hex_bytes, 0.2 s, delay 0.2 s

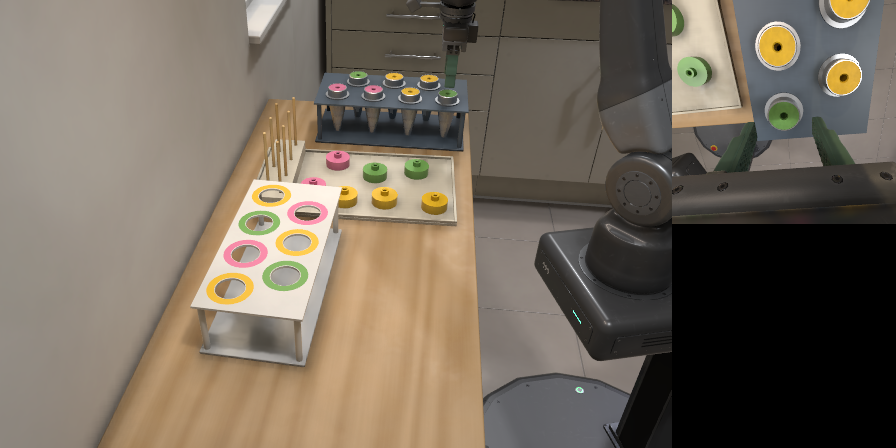R 237 578 1298, -1 100 0, 13 0 99, 58. Base. Camera 737, 0 60 80, 100 1 0

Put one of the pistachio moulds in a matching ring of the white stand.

7FD7FF896800800800782800800800
